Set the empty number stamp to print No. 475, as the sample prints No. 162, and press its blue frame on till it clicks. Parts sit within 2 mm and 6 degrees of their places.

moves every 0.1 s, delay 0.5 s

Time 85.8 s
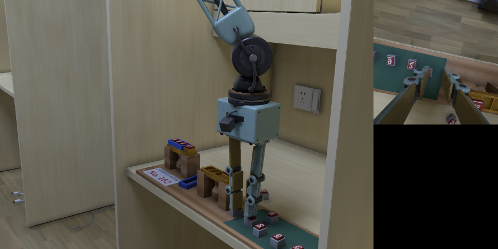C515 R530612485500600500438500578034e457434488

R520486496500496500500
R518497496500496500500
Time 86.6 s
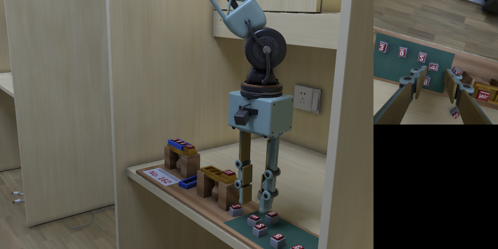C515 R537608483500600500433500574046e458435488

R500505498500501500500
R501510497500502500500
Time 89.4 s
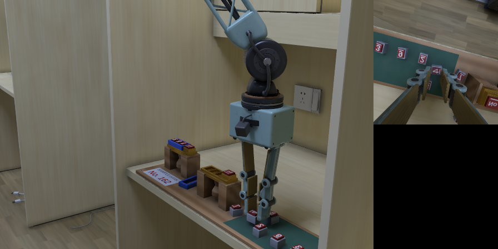C515 R537612483501600500432500574025e460439487

R478491535500454502500
R478497535500455502500
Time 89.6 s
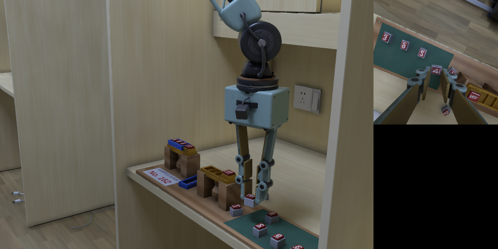C515 R534599489502600500415502553025e453427491

R479502531500460501500
R483503526501466501500
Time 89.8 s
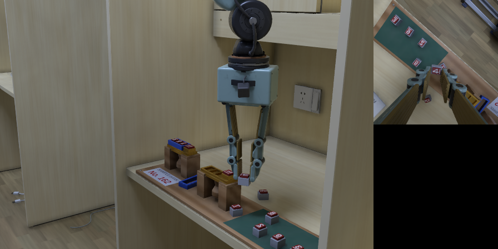C515 R529590496502600500403502523025e447419496

R489506516501479501500
R495511507501490501500
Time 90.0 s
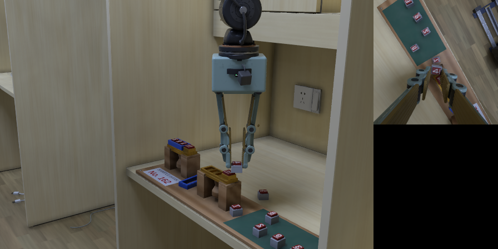C515 R526588501501600500400501499025e446417498

R499515501
R500514499
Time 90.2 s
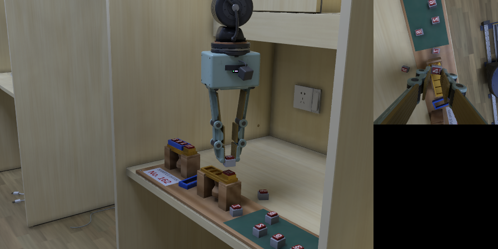C515 R521588508501600499405501468025e444415502

R500510500
R500506500
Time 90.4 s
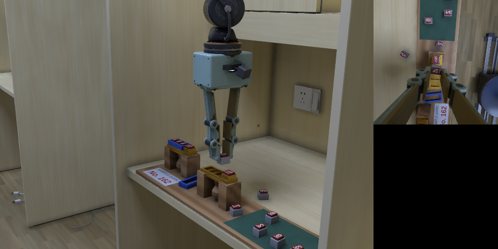C515 R518589514501600499416500446025e442414507

R500502500
hold
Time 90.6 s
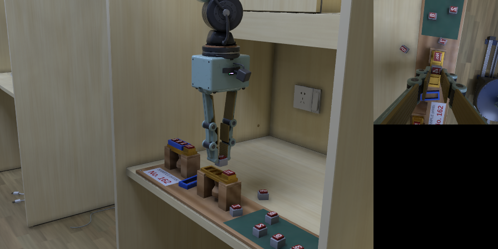C515 R517591514500600499417500444025e443414507

hold
R500501500
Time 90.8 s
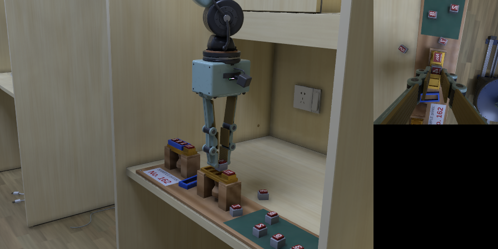C515 R518594514500600500417500444025e445416507

R500503500
R500505500
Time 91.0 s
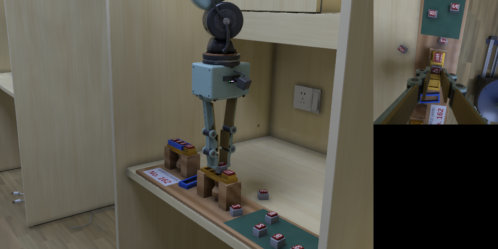C515 R518595514500600500417500444025e445417507

R500505500
R500505500
R500505500
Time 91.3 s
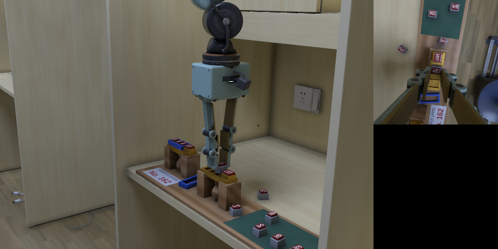C515 R518595514500600500417500444025e445417507

R500504500
hold
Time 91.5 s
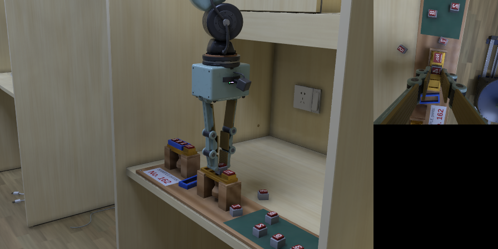C515 R518596514500600500417500444025e446418507

hold
R500501500500500500510
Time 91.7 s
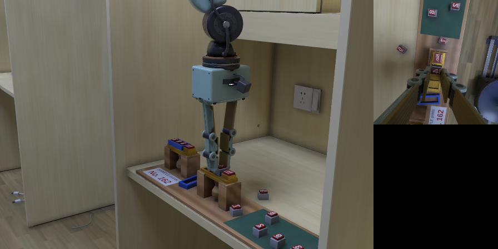C515 R518597514500600500417500444025e446419507

R501501500500500500509
hold
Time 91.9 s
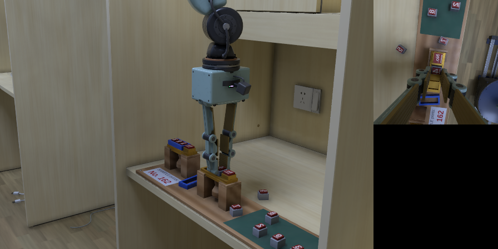C515 R518598514500600500417500444025e447419507

R500500500
R499498500500500500511
R500492500
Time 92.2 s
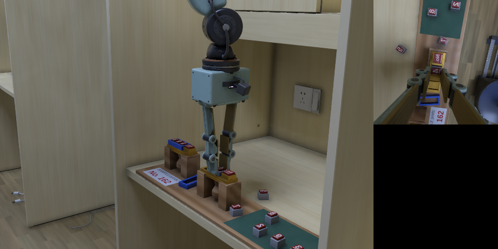C515 R518598514500600500417500444025e447419507

R501485499
R502481495500502500500
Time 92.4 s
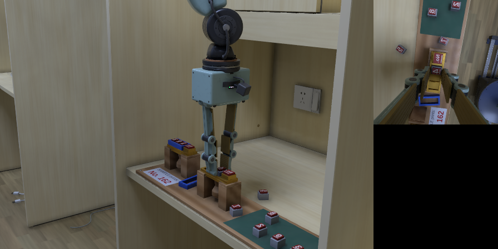C515 R518599514500600500417500444035e447419507

R505483489500505500500
R513491475500511501500
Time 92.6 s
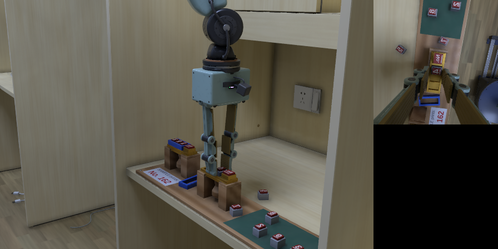C515 R518598514500600500417500444034e447420507

R520497463500517501500
R520502461500518501500
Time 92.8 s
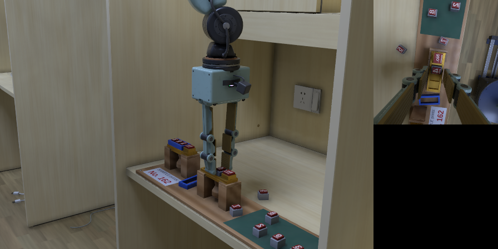C515 R518597514500600500417500444045e446419507

R515506469500515500500
R509517482500509499500
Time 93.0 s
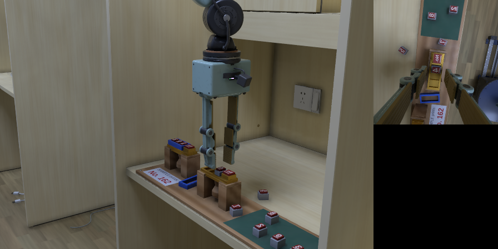C515 R518592513501600500416500445046e444416506

R504529493
R501540499
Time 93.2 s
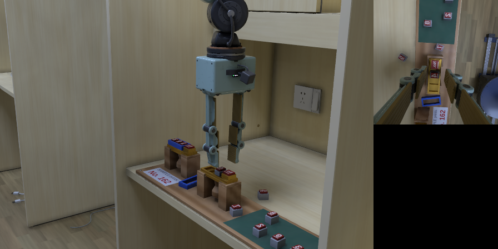C515 R521591507500600500412500453046e444416504

R500540501
R500530500
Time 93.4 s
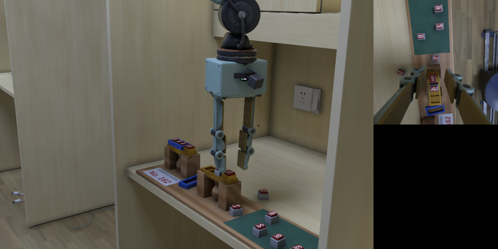C515 R526592497499600501406499467046e447420496

R499517500
R500506500
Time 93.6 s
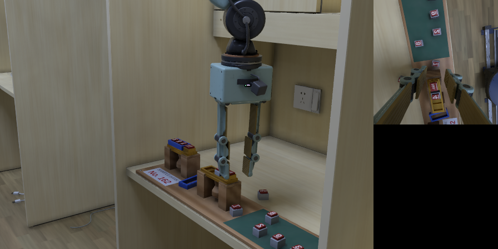C515 R527595496499600501405499470046e449421495

hold
hold
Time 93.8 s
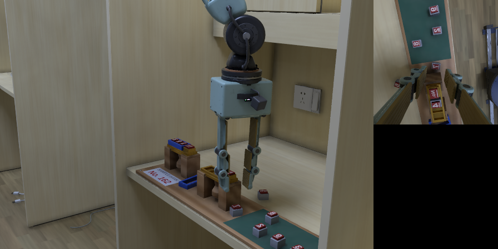C515 R527604496499600501405499470046e452426495

hold
R500505500
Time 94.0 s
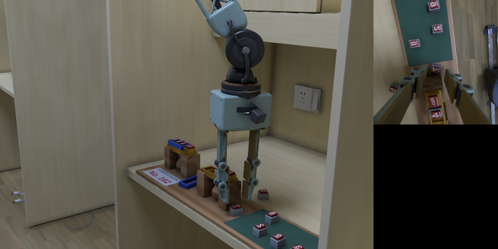C515 R527609496499600500405499470046e455431495

R500510500
R500513500
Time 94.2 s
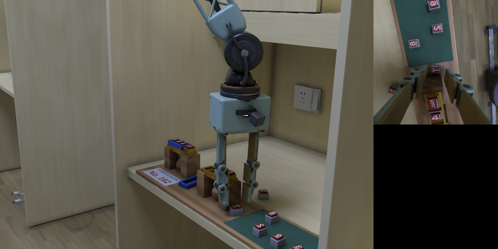C515 R527611496500600500405500470046e456432495

R500512500
R500508500
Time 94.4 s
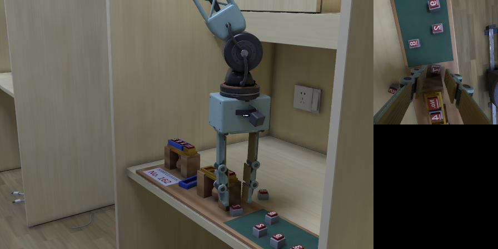C515 R527610496500600500405500470046e456432495

hold
hold
